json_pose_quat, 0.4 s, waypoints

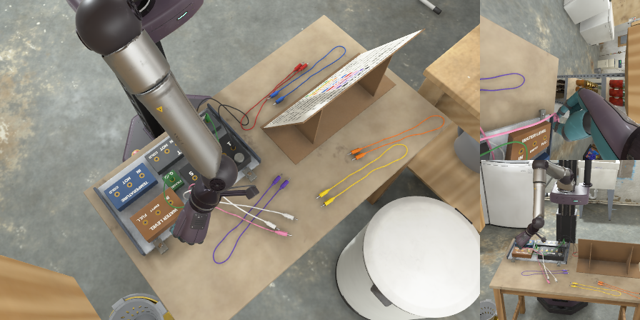R 537 -221 143, -51 -24 -83, 70 -68 -23, 0, tips 14 37 124, 17 58 126, 7 45 63, -10 43 56, -22 42 51. Base. Camera 845 -233 1149, -33 21 -92, 63 77 -5
{"arm": {"position": [0.537, -0.221, 0.143], "rotation": [0.004, 0.869, 0.399, -0.293], "gripper": 0.000, "thumb": [0.014, 0.037, 0.124], "index": [0.017, 0.058, 0.126], "middle": [0.007, 0.045, 0.063], "ring": [-0.010, 0.043, 0.056], "little": [-0.022, 0.042, 0.051]}, "base": [0.000, 0.000, 0.000]}

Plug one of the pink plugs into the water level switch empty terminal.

{"arm": {"position": [0.498, -0.226, 0.155], "rotation": [-0.085, 0.875, 0.454, -0.144], "thumb": [0.017, 0.054, 0.118], "index": [0.019, 0.040, 0.119], "little": [-0.021, 0.042, 0.051]}}
